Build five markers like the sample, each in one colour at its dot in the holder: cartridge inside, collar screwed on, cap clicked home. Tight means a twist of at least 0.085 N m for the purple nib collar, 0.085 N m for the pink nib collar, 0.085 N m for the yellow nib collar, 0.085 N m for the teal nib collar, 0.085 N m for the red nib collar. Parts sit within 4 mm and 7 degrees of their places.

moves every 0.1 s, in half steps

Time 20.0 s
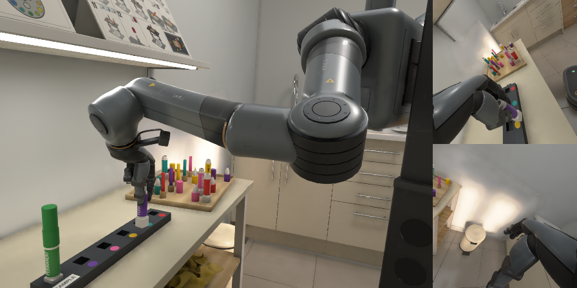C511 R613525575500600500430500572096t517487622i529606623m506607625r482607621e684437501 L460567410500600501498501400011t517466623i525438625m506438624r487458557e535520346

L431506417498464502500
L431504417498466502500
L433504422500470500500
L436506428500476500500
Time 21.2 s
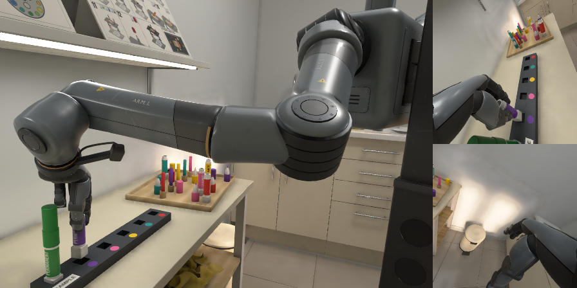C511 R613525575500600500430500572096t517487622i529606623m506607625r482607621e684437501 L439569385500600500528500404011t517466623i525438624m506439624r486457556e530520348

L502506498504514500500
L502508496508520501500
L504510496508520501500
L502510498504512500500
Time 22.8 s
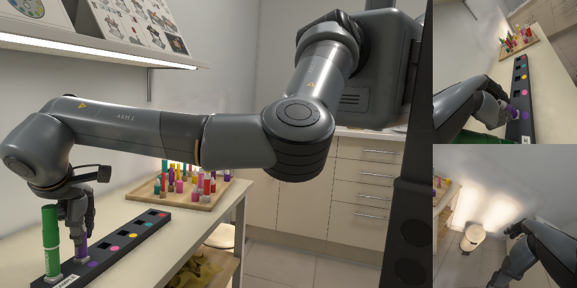C511 R613525575500600500430500572096t517487622i529606623m506607625r482607621e684437501 L439576384501600504514504401011t517466623i525438624m506439624r486457556e526521351

hold
hold
hold
L500504500t501481493i499512496m500510495
Lt500493498i500504499m500504499
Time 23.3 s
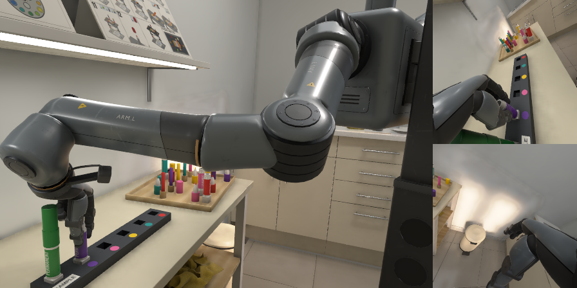C511 R613525575500600500430500572096t517487622i529606623m506607625r482607621e684437501 L439576384501600504514504401012t517467623i525438624m506439624r486457556e526522351

Lt500501500i500499500m500499500
Lt500501500i500499500
L500502500t500501500i500498500m500498500
L500500500t500501500i500498500m500498500
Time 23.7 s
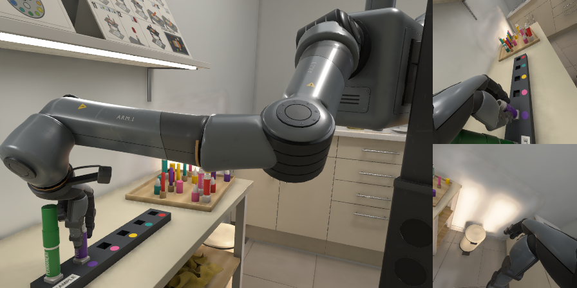C511 R613525575500600500430500572096t517487622i529606623m506607625r482607621e684437501 L439576384501600504514504401017t517469623i525436625m506437624r486457556e526522351

L500498500500496500500t500506500i501494500m500494500r500501502
L500494500500492500500t500510500i501492500m500492500r500501505
L500490500500490500500t500507500i500495500m500494500r500501506e511494491
L500486500500486500500r500501505
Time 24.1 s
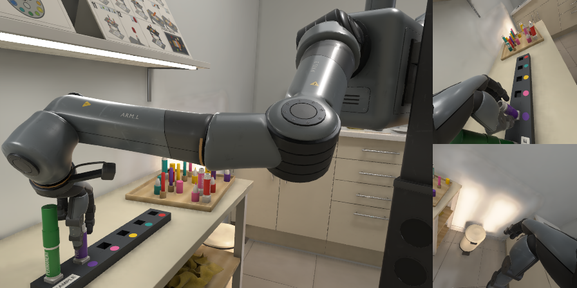C511 R613525575500600500430500572096t517487622i529606623m506607625r482607621e684437501 L439574384501600504520504402032t516477623i526429625m506429624r487458561e528521350

L500474500500480500500r500501505
L502464500500474500500r500501504
L502456506500478500500r500501503
L503454516500486500500
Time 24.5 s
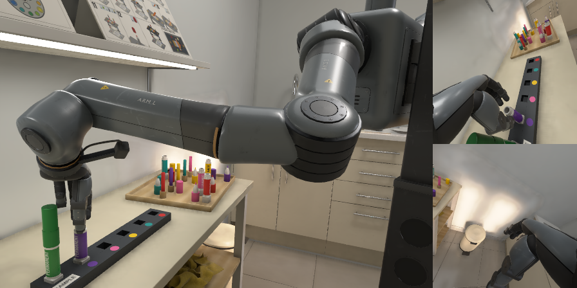C511 R613525575500600500430500572096t517487622i529606623m506607625r482607621e684437501 L440566385500600504536504407032t516478623i526429625m506429624r487460566e532520347

L510458539500492500500r500500501
L516468563500496500500
L521480585500496500500
L526490598500494500500
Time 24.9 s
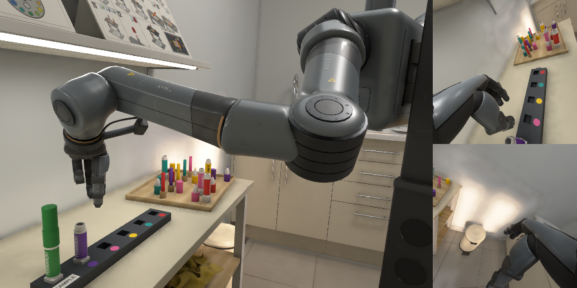C511 R613525575500600500430500572096t517487622i529606623m506607625r482607621e684437501 L443560400500600504540504408032t516478623i526429625m506429624r487460567e534520346

L532498602500494500500
L534502602500494500500
L536502602498492500500
L536502600498492502500
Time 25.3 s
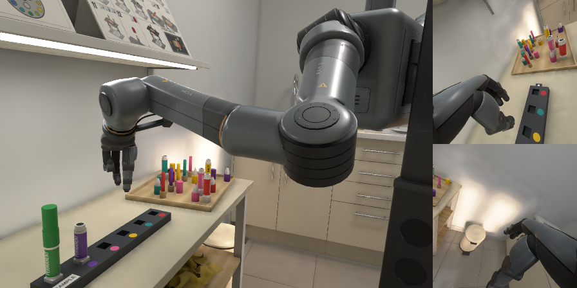C511 R613525575500600500430500572096t517487622i529606623m506607625r482607621e684437501 L450560420500600503544503410032t516478623i526429625m506429624r487460567e533522348

L540502599500492502500
L544502597500492500500
L546502597500492500500
L548502597500492500500
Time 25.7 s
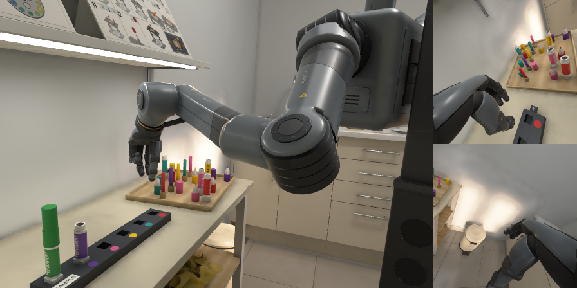C511 R613525575500600500430500572096t517487622i529606623m506607625r482607621e684437501 L461561444499600502551502414032t516478623i526429625m506429624r487460567e529526353

L550504595500492500500
L552504594498490500500
L554502592498492500500
L556502592500492502500
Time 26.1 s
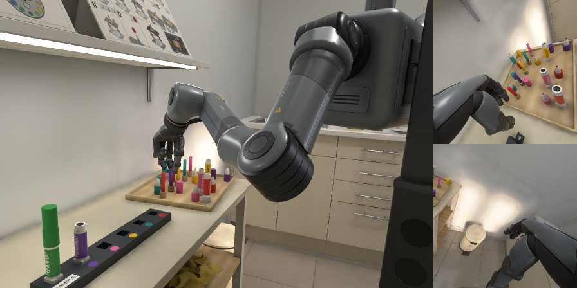C511 R613525575500600500430500572096t517487622i529606623m506607625r482607621e684437501 L473561464499600501556501417032t516478623i526429625m506429624r487460567e523533363

L559504588500492500500
L562502588500494500500
L561502582500496500500
L557504576500496500500
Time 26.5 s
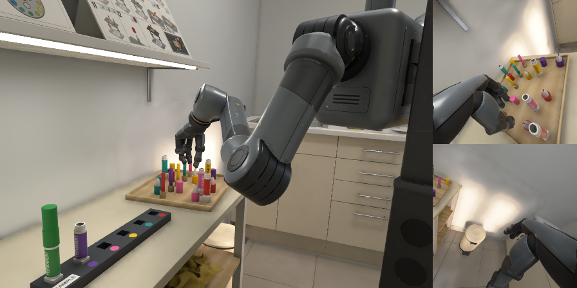C511 R613525575500600500430500572096t517487622i529606623m506607625r482607621e684437501 L486562483499600500560501420032t516478623i526429625m506429624r487460567e519541377

L548502561500496500500
L535500542
L519500521
hold
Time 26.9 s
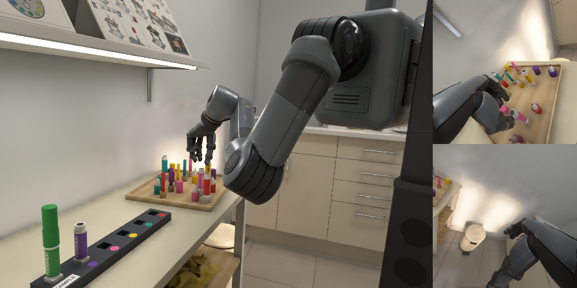C511 R613525575500600500430500572096t517487622i529606623m506607625r482607621e684437501 L492562491499600500561501421032t516478623i526429625m506429624r487460567e519544387

hold
hold
L500516498
L500532498
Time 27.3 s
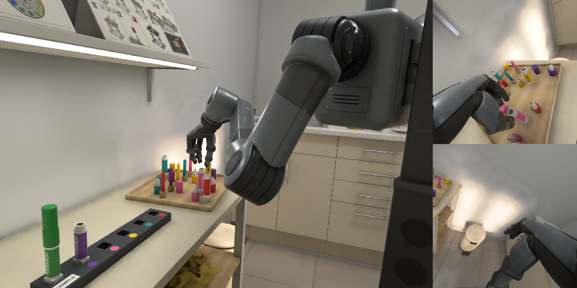C511 R613525575500600500430500572096t517487622i529606623m506607625r482607621e684437501 L492565491499600500561501421032t516478623i526429625m506429624r487460567e519544386

L500544498
L500548498
L500544498
L500532500
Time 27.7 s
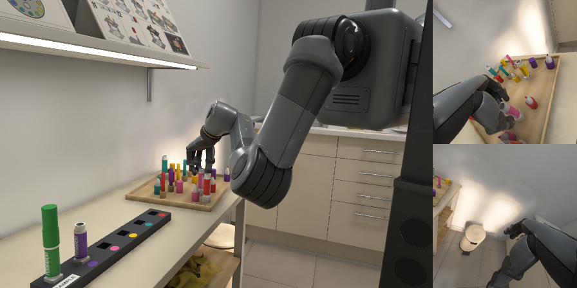C511 R613525575500600500430500572096t517487622i529606623m506607625r482607621e684437501 L492574490499600500561501421032t516478623i526429625m506429624r487460567e522545384

L500518500
hold
hold
hold
L500500500500498498500t500496500i500505500m500504500
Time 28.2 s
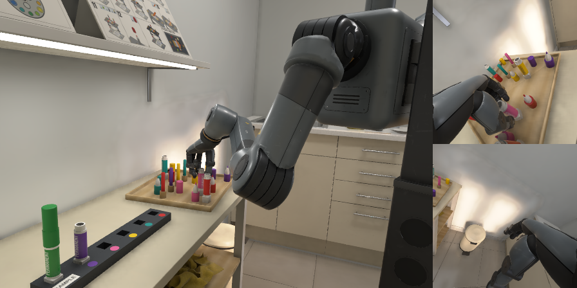C511 R613525575500600500430500572096t517487622i529606623m506607625r482607621e684437501 L492576490499600500561501421032t516478623i526429625m506429624r487460567e523545384

L500500502
Lt500496500i500505500m500504500
Lt500497500i500505500m500504500
Lt500497500i500505500m500504500
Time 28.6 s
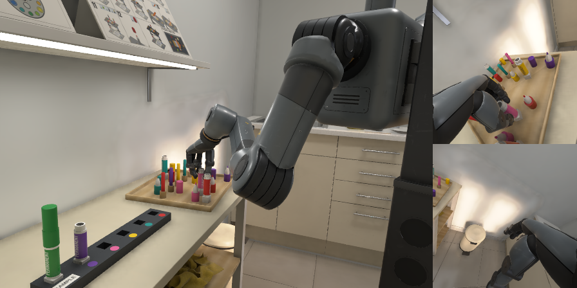C511 R613525575500600500430500572096t517487622i529606623m506607625r482607621e684437501 L492576491500600500562500422021t517473623i525436625m506434624r487460567e523545384

Lt500497500i499505500m500504500
Lt500497500i499506500m500504500
L500498498t500497501i499506500m500504501
L494486496t500501500i500500499m500504500
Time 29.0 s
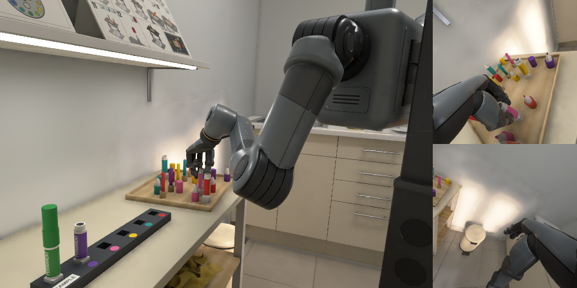C511 R613525575500600500430500572096t517487622i529606623m506607625r482607621e684437501 L492575490500600500562500421016t516472624i525440625m506439625r487460567e523545384

L487472491500498500500i500499499m500505500
L469466480500496500500t501492498i500505499m500503499
L448466463500492500500t502480495i499511498m500506497r500500498
L431478446498486500500t503475492i499514496m500508495r500500497
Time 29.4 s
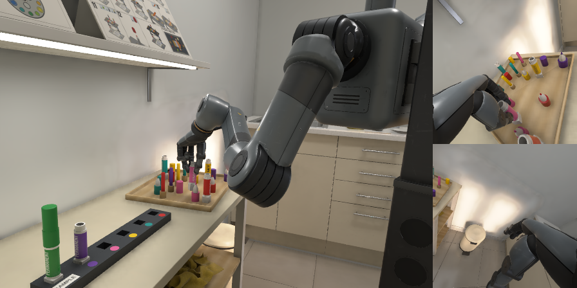C511 R613525575500600500430500572096t517487622i529606623m506607625r482607621e684437501 L483568484500600500566500425012t516470623i525441625m506441625r487460566e521543381

L422486435498482500500
L423494427500480500500t503477492i499515494m500510495r500500497
L425500423500478502500r500500497
L429502417500476502500t504475491i499516494m500511495r500500497
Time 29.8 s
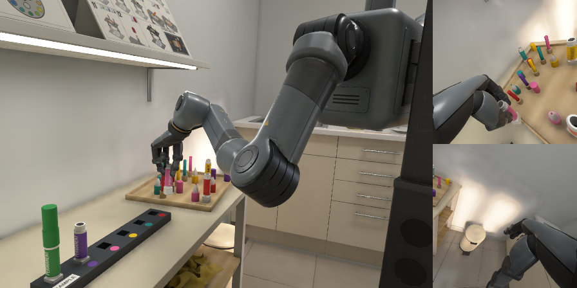C511 R613525575500600500430500572096t517487622i529606623m506607625r482607621e684437501 L466567468500600500577500436011t516469623i525441625m506441624r487460562e522540373

L433500414500474502500t504471489i499517493m500512494r500500497
L441502412500474500500t505470488i499518493m500513494
L448502406498472500500t505473490i499516494m500512495r500499497
L454502403498472500500t504477492i499514494m500510495
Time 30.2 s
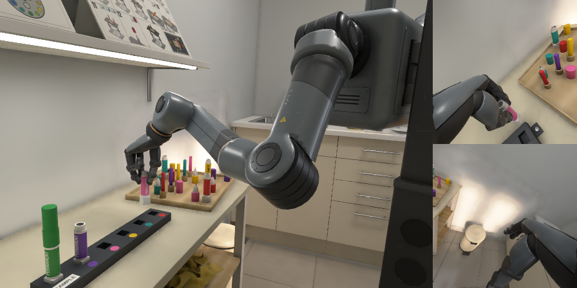C511 R613525575500600500430500572096t517487622i529606623m506607625r482607621e684437501 L455568451500600500587500450011t515469623i525441625m506441625r487459559e527537365

L460500399498472502500t505475491i499516494m500511495r500499498
L466500398500474502500t504479493i499514495m500509496r500499499e534484464
L473500396500474500500t504476491i499515494m500510495r500499499
L479502394498476500500t504477492r500499499
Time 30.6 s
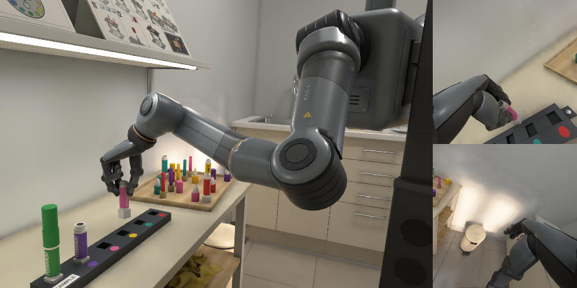C511 R613525575500600500430500572096t517487622i529606623m506607625r482607621e684437501 L447568425500600500596500471011t516469623i525441625m506441624r486458557e535534358

L487502395498478500500
L493502397498482500500t504474491i499516494m500511495
L496504404500484502500t504476492m500510496
L499506424500488502500t505474491m500511495
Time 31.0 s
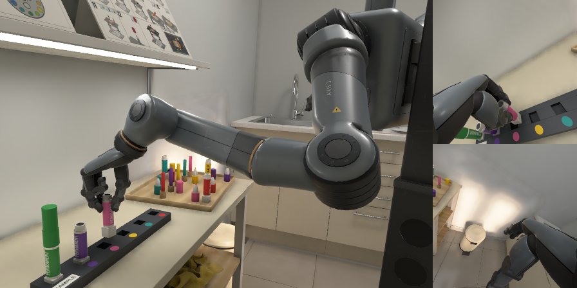C511 R613525575500600500430500572096t517487622i529606623m506607625r482607621e684437501 L445569404499600500599501484011t516469623i525441625m506441625r486457556e545531352

L501508448498492500500t505472489i499518492m500512494
L502504474t505473490i499517493m500511494
L501502492t504479493i499515494m500509496
hold
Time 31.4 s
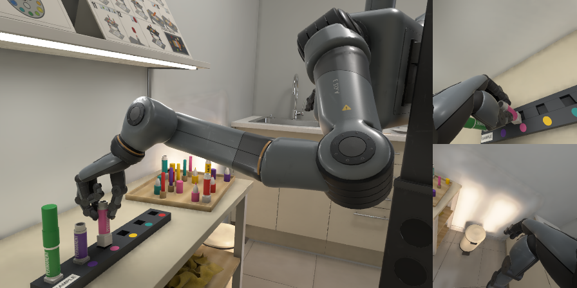C511 R613525575500600500430500572096t517487622i529606623m506607625r482607621e684437501 L445569399500600499599500486011t516469624i525442625m506441624r486457556e548530351

Lm500508496
L500500500502500500500
L500500500506496502500
L498502500512490507500
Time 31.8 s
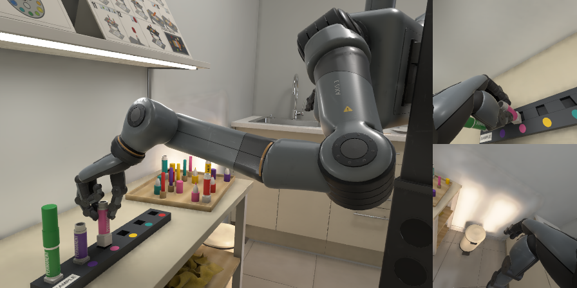C511 R613525575500600500430500572096t517487622i529606623m506607625r482607621e684437501 L445569399498600502599502489011t516469624i525442625m506441624r486457556e549531351

L498502502514488507500
L500502502514488507500
L500502500
hold
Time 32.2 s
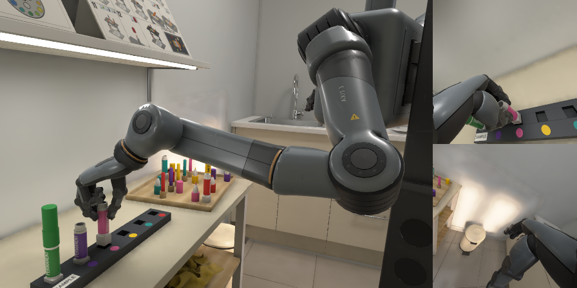C511 R613525575500600500430500572096t517487622i529606623m506607625r482607621e684437501 L445570399494599510600507495011t516470624i525442625m506441624r486457556e553534354

hold
hold
L500502500
L502504500
L502506500
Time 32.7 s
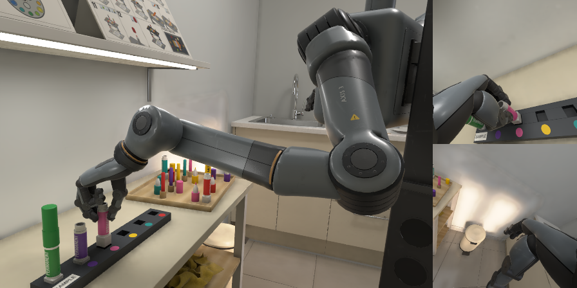C511 R613525575500600500430500572096t517487622i529606623m506607625r482607621e684437501 L445571399494599510600507495011t516470624i525442625m506441624r486457556e553534354

L500508500
L500508500
L500506500
L500504500
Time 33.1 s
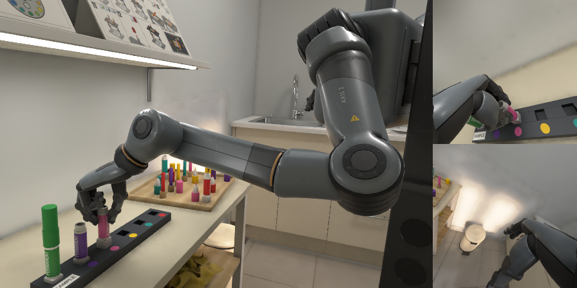C511 R613525575500600500430500572096t517487622i529606623m506607625r482607621e684437501 L445572399494599510600507495011t516470624i525442625m506441624r486457556e554534354

hold
hold
L500504500502496498500
L498506498502496496500
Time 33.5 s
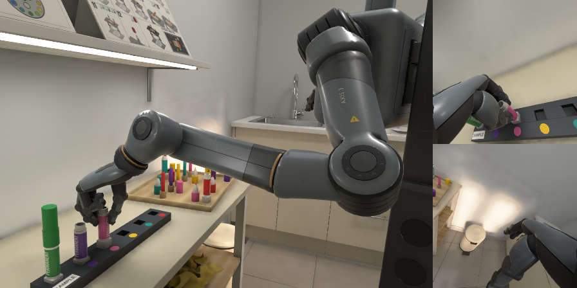C511 R613525575500600500430500572096t517487622i529606623m506607625r482607621e684437501 L445573399495599511600506497011t516470624i525442625m506441624r486457556e554535355

L498510498502498496500
L500512500502498498500
L502510500
L500506500
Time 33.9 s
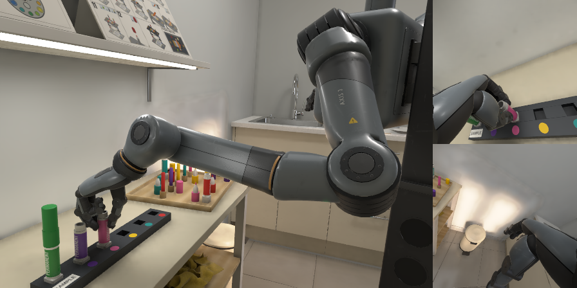C511 R613525575500600500430500572096t517487622i529606623m506607625r482607621e684437501 L445575399496599512600504498011t516470624i525442625m506441624r486457556e553535355

L500504500
hold
hold
Lt502489497i499508497m500504498
L500504500t500500501i500501500m500501500
